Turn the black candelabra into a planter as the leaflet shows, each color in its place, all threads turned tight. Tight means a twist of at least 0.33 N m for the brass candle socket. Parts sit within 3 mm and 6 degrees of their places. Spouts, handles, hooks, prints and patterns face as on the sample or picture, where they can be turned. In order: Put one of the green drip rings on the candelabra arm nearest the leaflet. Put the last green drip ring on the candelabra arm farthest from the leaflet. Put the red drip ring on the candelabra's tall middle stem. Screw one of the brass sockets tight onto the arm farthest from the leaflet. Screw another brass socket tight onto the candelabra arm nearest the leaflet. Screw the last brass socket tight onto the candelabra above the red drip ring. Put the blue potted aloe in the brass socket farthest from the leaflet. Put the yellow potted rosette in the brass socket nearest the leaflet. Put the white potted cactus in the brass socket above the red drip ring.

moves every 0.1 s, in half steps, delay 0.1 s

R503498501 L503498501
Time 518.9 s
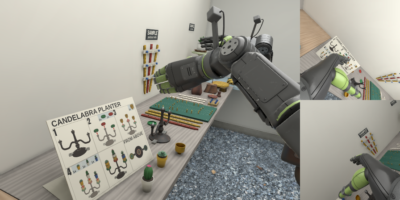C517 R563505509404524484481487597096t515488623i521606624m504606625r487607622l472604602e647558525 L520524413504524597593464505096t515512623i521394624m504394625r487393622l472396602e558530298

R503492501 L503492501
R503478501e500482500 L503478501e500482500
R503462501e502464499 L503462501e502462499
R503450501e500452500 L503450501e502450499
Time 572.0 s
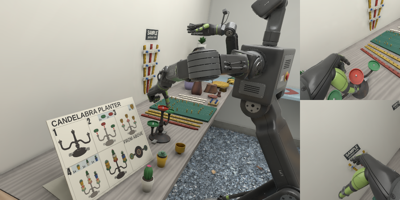C517 R563491620404524484481487597096t515488623i521606624m504606625r487607622l472604602e647543635 L519582525529590533575500434048t515497624i515410626m506457574r490460566l479461559e540518421

L482488503497494502500
hold
hold
hold
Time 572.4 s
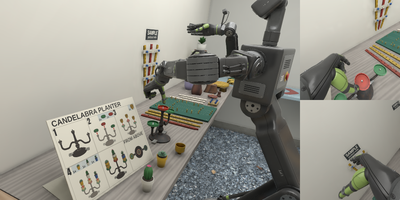C517 R563491620404524484481487597096t515488623i521606624m504606625r487607622l472604602e647543635 L514579526526591532578499438048t515497624i515410626m506457574r490460566l479461560e540521421

hold
L503498500
Lt500501500i500498500m500500501
Lt500504500i502494500m499498513
Lt500510500i505490500m499488534
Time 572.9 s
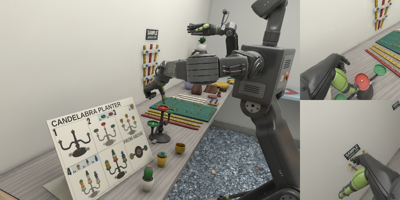C517 R563491620404524484481487597096t515488623i521606624m504606625r487607622l472604602e647543635 L515579526526591532578500438049t515497624i515409626m506457575r490460566l479461560e540522421

Lt500513499i506490500m499458547
Lt500511499i506491499m501445537
Li504494499m501450517
Lm501472502
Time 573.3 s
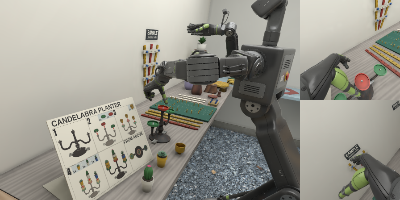C517 R563491620404524484481487597096t515488623i521606624m504606625r487607622l472604602e647543635 L515579526526591532578500438091t515511623i522396625m506413625r490460566l479461560e540522421

Lt500501500
Lm500496500
hold
Lt500498500i500501500m500502500
L491494502498496501500t500486502i500512501m500512500
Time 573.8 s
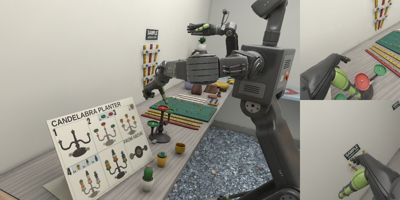C517 R563491620404524484481487597096t515488623i521606624m504606625r487607622l472604602e647543635 L515579526526591532578500438096t515512623i524396625m506394625r490460566l479461560e540522421

L475488506497492502500i500511500
L449494512495484506500t500487501m500512500
L423508520490476510500i500507499m500511500
L409520522487470509500i500504500m500505500
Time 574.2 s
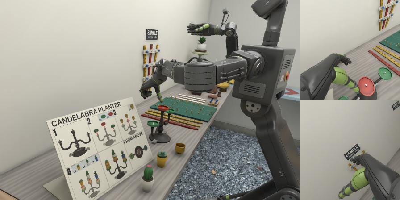C517 R564491620404524484481487597096t515488623i521606624m504606625r487607622l472604602e647543635 L508578527522592532582500443077t515499626i523408626m506406625r490460566l479461560e539530423

L409526522484468509500t500498498i500505500m500505500
L414528521483466507500t500502500
L417530521483466507500t500495501i500506500m500506500r500499499l500500499
L418532520483466507500t500497500i500501500m500501500r500499500l501500500
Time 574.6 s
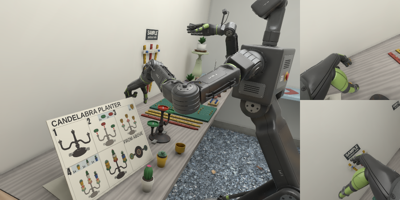C517 R563491620404524485481487597096t515488623i521606624m504606625r487607622l472604602e647543635 L488584532511596525593499463067t515495625i523413625m506413625r490460566l479461560e533551439

L420534519483466507500t500491500i500503500m500502500r500500499l500500499
L420540519482466506500t500499499i500498500m500498500r500500501l500500501e477520591
L418546520481466504500i500501500m500501500
L420554519481468504500i500499500m500499500
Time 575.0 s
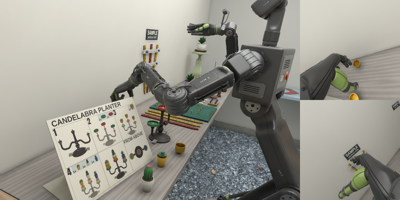C517 R563491620404524485481487597096t515488623i521606624m504606625r487607622l472604602e647543636 L470593536503599514599499487058t515490625i523416625m506416625r490460565l479461559e528558457

L426566517482470503500t500501500i500499500
L442562513487474502500
L463550507492482503500
L482530503495490504500
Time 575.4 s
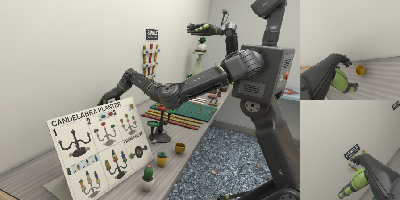C517 R563491620404524485481487597096t515488623i521606624m504606625r487607622l472604602e647543635 L454606540501600502600499508062t515492624i523415625m506415625r490460566l478461560e526560478

L496512498
hold
hold
hold
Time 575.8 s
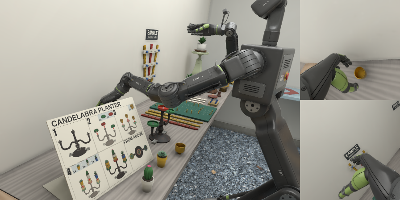C517 R564491620404524484481487597096t515488623i521606624m504606625r487607622l472604602e647543636 L452610540500600500599500513062t515492624i523415625m506415625r490460566l478461560e526561483

hold
hold
L500498500
hold
hold
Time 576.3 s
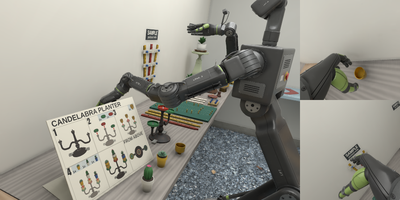C517 R564491620404524484481487597096t515488623i521606624m504606625r487607622l472604602e647543636 L452610541499600500599501513062t515492624i523415625m506415625r490460566l478461560e526561483

L502500499
L500508503
L498520507
L495534511
L496544508
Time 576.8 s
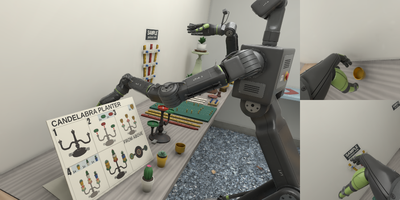C517 R564491620404524484481487597096t515488623i521606624m504606625r487607622l472604602e647543636 L451613541500600500599500513062t515492624i523415625m506415625r490460566l478461560e527561485

L498542504
L500534500
L502524499
L503518500t500495500i500505500m500505500
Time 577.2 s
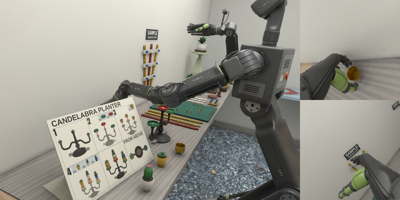C517 R563491620404524484481487597096t515488623i521606624m504606625r487607622l472604602e647543636 L450622543500600500599500513062t515492624i523415625m506415625r490460566l478461560e528563489

L503508500502500499500
Lt500495500i500505500m500505500
Lt500496500i500505500m500505500
Lt500496500i500505500m500505500
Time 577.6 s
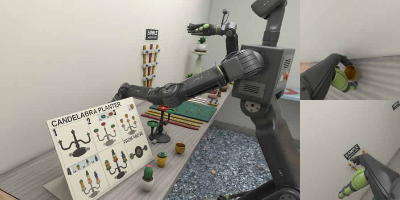C517 R564491620404524484481487597096t515488623i521606624m504606625r487607622l472604602e647543636 L450625543500600500599500513053t515488624i523419625m506419625r490460566l478461560e529563491

Lt500496500i500505500m500505500
Lt500496500i500505500m500505500
Lt500496500i500505500m500505500
Lt500501500i501500500m500505500
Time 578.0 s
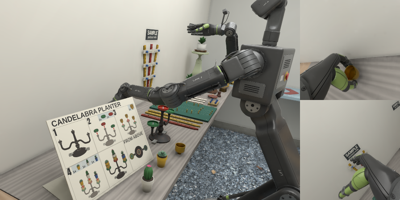C517 R564491620404524484481487597096t515488623i521606624m504606625r487607622l472604602e647543636 L450625543500600500599500513043t515484624i523425625m506425625r490460566l478461560e529563491

L503496498t500496499i500502499m500502499
Lt501486498i499507499m500505498r500500498l501500498
Lt501475495i499512498m500509497r500500497l501500497
Lt502473494i499513498m500511497
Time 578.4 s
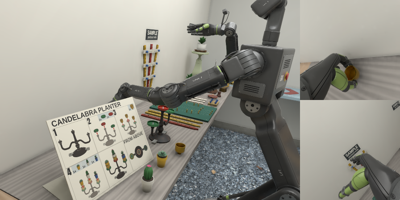C517 R563491620404524484481487597096t515488623i521606624m504606625r487607622l472604602e647543636 L450625543500600500599500513041t515483624i524426625m506428625r490460566l479461560e529563490

Lt502473493i499515497m500513496r500500497l501500497
Lt502481496i499511498m500510497r500500497
L506488501t501482496l500500498
L511470505r500500497l500500498
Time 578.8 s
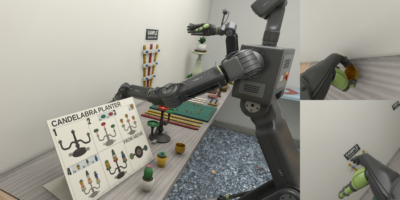C517 R564491620404524484481487597096t515488623i521606624m504606625r487607622l472604602e647543636 L450625543500600500599500513039t515481624i525426626m506428625r490460562l479461556e529563490

L526456518500502500500t502481496m500509497l500500498
L550450541e498500494
L569452556498504501500t502478495i498512497m499510497r500499497l500499498e501502502
L578454562498504501500t502476494i498513497m499511496
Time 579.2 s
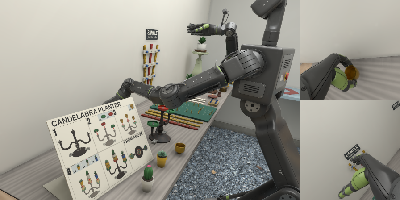C517 R563491620404524484481487597096t515488623i521606624m504606625r487607622l472604602e647543636 L456617547500600501599500512039t515482624i525426626m507428625r491460559l479461554e528563488

L580454565500506500500t503473493i498514497m499513496
L579456564500506500500m500512496r499499499l500499499
L579458564499506498500
L579458564499506498500r499499499l500499499
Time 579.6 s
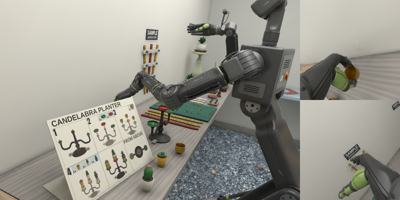C517 R564491620404524484481487597096t515488623i521606624m504606625r487607622l472604602e647543636 L472608561499600500600501508038t515481624i524427625m506429625r490459557l479460552e530565491

L579456564500506500500
L578456562500506500500e510492547
L578456562500506500500e509486553
L578456562500506500500
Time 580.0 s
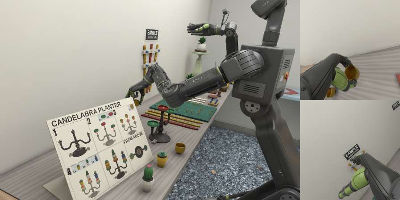C517 R564491620404524484481487597096t515488623i521606624m504606625r487607622l472604602e647543636 L489599574499600500600501504038t516481624i524427625m506429625r490458556l478459551e532565500

L577458565
L577458565499504498500
L577458560499506498500
L574458557
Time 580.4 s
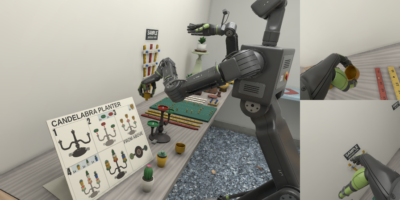C517 R564491620404524484481487597096t515488623i521606624m504606625r487607622l472604602e647543636 L506590588499600500600501500038t516481624i524427625m506429625r490458556l478459551e536562513

L563462548502504499500
L547472537
L527484520
L512492506
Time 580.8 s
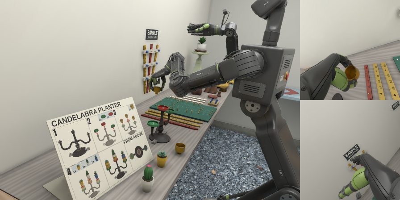C517 R564491620404524484481487597096t515488623i521606624m504606625r487607622l472604602e647543636 L519583599500600500600500497038t516481624i524427625m506429625r490458556l478459551e542559524

Le496492501
hold
hold
hold
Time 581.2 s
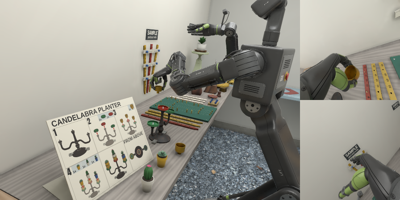C517 R564491620404524484481487597096t515488623i521606624m504606625r487607622l472604602e647543636 L521582600500600500600500497038t516481624i524427625m506429625r490458556l478459551e542558525

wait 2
L496498495
hold
L499498496
hold
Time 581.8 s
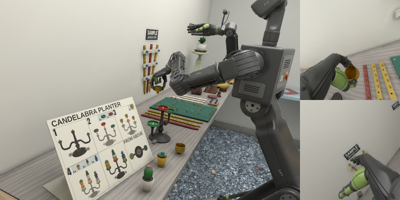C517 R564491620404524484481487597096t515488623i521606624m504606625r487607622l472604602e647543636 L520582600500600500600500497038t516481624i524427625m506429625r490458556l478459551e542558525

Lt501474493r500499500
B500500501
B500497508
B500492522
B500485539
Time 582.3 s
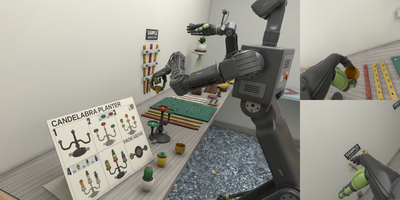C517 R562491619404524483479487597096t515488623i521606624m504606625r487607622l472604602e647543636 L519582598500600500600500499038t515481624i524427625m506428625r490457556l478459551e542558524

B500480552
B500476562
B500474568
B500473571
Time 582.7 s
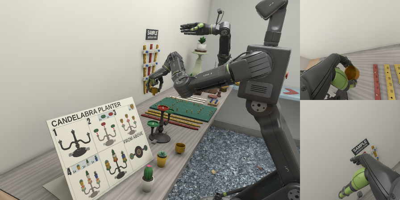C517 R552491613408524468464487592096t515488623i521606624m504606625r487607622l472604602e634543642 L513582585500600500599500515038t515481624i524427625m506428625r490457556l478459551e546558516

B500474570
B500477564
B500480554
B500484542
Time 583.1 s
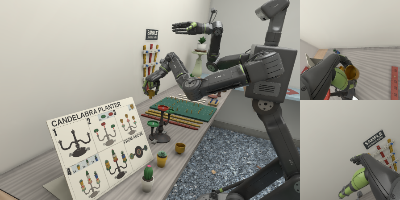C517 R541491602417524450446487583096t515488623i521606624m504606625r487607622l472604602e615543647 L508582567500600500594500534038t515481624i524427625m506428625r490457556l478459551e555558506

B500490527
B500496511
hold
hold
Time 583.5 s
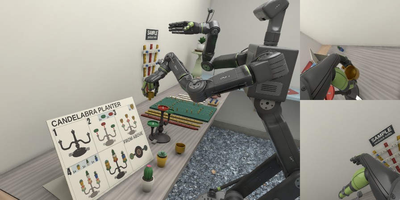C517 R537491598420524445441487580096t515488623i521606624m504606625r487607622l472604602e606543648 L507582561500600500591500541038t515481624i524427625m506428625r490457556l478459551e559558502

hold
hold
hold
L521502492
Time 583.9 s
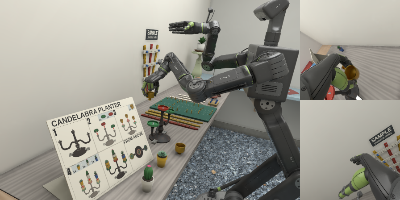C517 R537491598420524445441487580096t515488623i521606624m504606625r487607622l472604602e606543648 L507582561500600500591500541038t515481624i524427625m506428625r490457556l478459551e559558502

L542506486
L561510480e495506462
L577512479500500502500e468460437
L587514473e457432433
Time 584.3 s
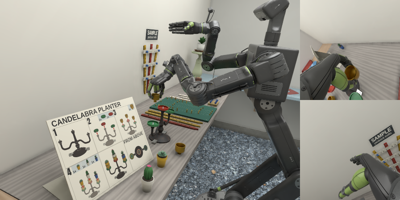C517 R538491598420524445441487580096t515488623i521606624m504606625r487607622l472604602e606543648 L517584559500600500591500540038t515481624i524427625m506428625r490457556l478459551e559560498

L588518469t503474493i498515497m500512497e466432447
L572514474e478448472
L552510482e488466488
R502498498 L529504491e495486495
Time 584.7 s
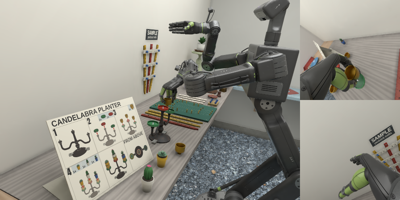C517 R538491598420524445441487580096t515488623i521606624m504606625r487607622l472604602e606543648 L533588553499600500592501540038t515481624i524426626m506428626r490457556l478459551e552548487

Le498494500
hold
hold
hold
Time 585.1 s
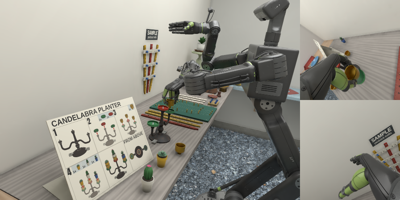C517 R537491598420524445441487580096t515488623i521606624m504606625r487607622l472604602e606543648 L535589553500600500591500540038t516481624i524426626m506428626r490457556l478459551e551546486

L504500497
L504506497e498492500
L504508497e496486499
L502506498500500500500e496486501
L504508497e498492498
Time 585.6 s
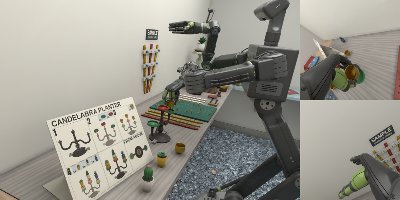C517 R537491598420524445441487580096t515488623i521606624m504606625r487607622l472604602e606543648 L536590553500600500592500540038t516481624i524426626m506428626r490457556l478459551e551544486

L502508498e498492498
L502508498e496488501
L502506498e496486501
L502510498e498490500
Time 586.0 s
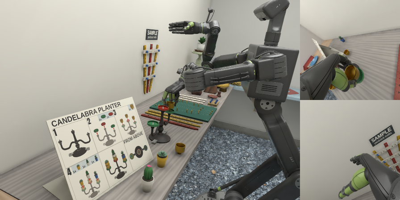C517 R537491598420524445441487580096t515488623i521606624m504606625r487607622l472604602e606543648 L536592553500600500592500540038t516481624i524427626m506429626r490457556l478459551e550542486

L500510498e498492500
L500504498e498494500
hold
L500498498
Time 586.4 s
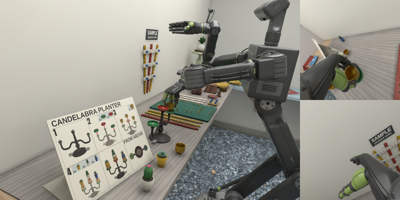C517 R538491598420524445441487580096t515488623i521606624m504606625r487607622l472604602e606543648 L536594553500600500592500540038t515482624i524428626m506429625r490457556l478459551e550540486

hold
hold
hold
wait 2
L500498498500516500500
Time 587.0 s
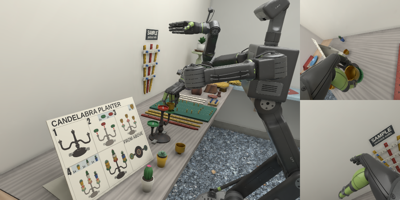C517 R537491598420524445441487580096t515488623i521606624m504606625r487607622l472604602e606543648 L536594553500600500592500540038t515482624i524428626m506429625r490457556l478459551e550540486

L498500498502548500500
L498500498502576500500
L498498498502590500500
L498498498500594498500
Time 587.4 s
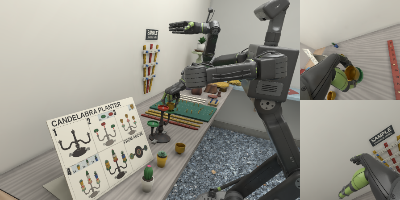C517 R538491598420524445441487580096t515488623i521606624m504606625r487607622l472604602e606543648 L536594553500600500599500510038t515483624i524428626m506430625r490457556l478459551e549538478

L498500498500596498500
L498500500502596500500
L500498500502596500500
L502498500502596498500
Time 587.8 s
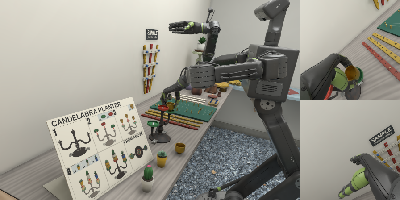C517 R537491598420524445441487580096t515488623i521606624m504606625r487607622l472604602e606543648 L536594553501600499583499444038t517483624i524428626m506430625r490457556l478459551e552534462

L502500500502596498500
L504498501503592495500
L504498501503588493500
L504498501502594498500t500473493i499514496m500510496
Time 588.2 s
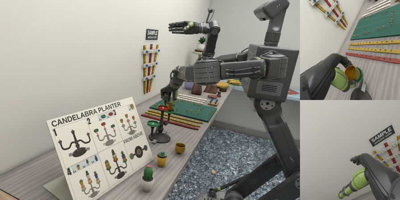C517 R537491598420524445441487580096t515488623i521606624m504606625r487607622l472604602e606543648 L535594553501600499529499404038t517482624i524427626m506430625r490457556l478459551e553529456

L504498499502602502500
L504498499504602501500
L504498499504598499500
L504500499502596500500
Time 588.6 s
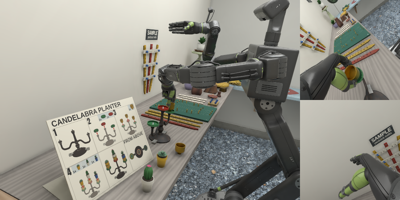C517 R537491598420524445441487580096t515488623i521606624m504606625r487607622l472604602e606543648 L535594554501600500460500408038t515481624i525427625m506429625r490457556l478459551e551534463

L504500499502596502500
L504498499502596500500
L504498499500592500500
L504500497500588500500
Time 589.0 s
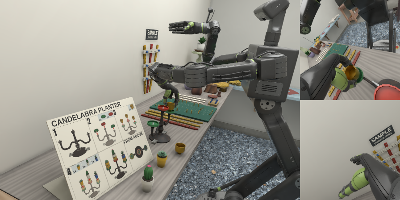C517 R537491598420524445441487580096t515488623i521606624m504606625r487607622l472604602e606543648 L536594554500600501410501456038t515481624i525427625m506428625r490457556l478459551e549537482

L504500497500564500500
L504498497500530500500
hold
hold
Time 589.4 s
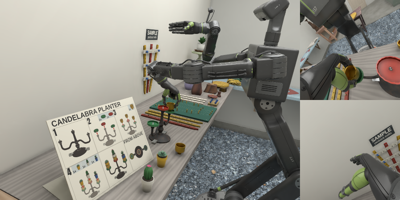C517 R537491598420524445441487580096t515488623i521606624m504606625r487607622l472604602e606543648 L536595554501600500400501500038t515481624i525427625m507428625r490457556l478459551e550537494

Lt503475494i498513497
L501500496500496500500t501488498i499506499m500506499
L501500494500494500500t500501500i500499500m500499500
L502500491500488500500t500502500i500498500m500498500e496496491
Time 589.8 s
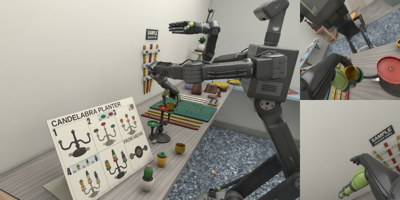C517 R537491598420524445441487580096t515488623i521606624m504606625r487607622l472604602e606543648 L536595554500600500400500500039t515481624i525427625m507428625r490457556l478459551e550537494

L502500491498478500500t501504500i500496500m500496500
L500500492498456500500t501507500i500492500m500490500r500501502l500501501
L501500496500434500500t501506500m500490500r500503504l500501503
L502498498500410502500t501503500i499496500m500494500r500502506l501503504e502508412
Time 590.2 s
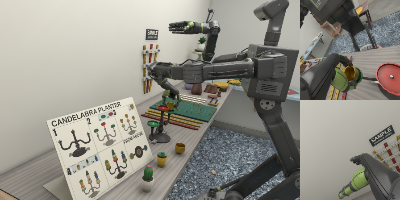C517 R537491598420524445441487580096t515488623i521606624m504606625r487607622l472604602e606543648 L536595553500600499402500481048t515486624i525422625m507423625r490458557l478459551e549537488

L504498499500396502500m500499500r500501504l501501505
L504498497500390500500t500499500r500500502
L502498500500392500500r500500502l501500503e516488412
L500498500500404502500t500499500r500500502l500500502e512468433
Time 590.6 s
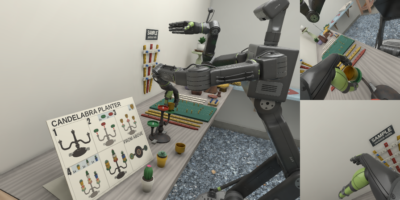C517 R537491597420524445441487580096t515488623i521606624m504606625r487607622l472604602e606543648 L536595553500600499439499421056t515489624i524418625m507417625r490460562l479461556e551538468

L500498502500418502500r500500502l500500502
L500500502500424502500r500500502
L500500500500428500500r500500502e501468486
L500496500500432500500
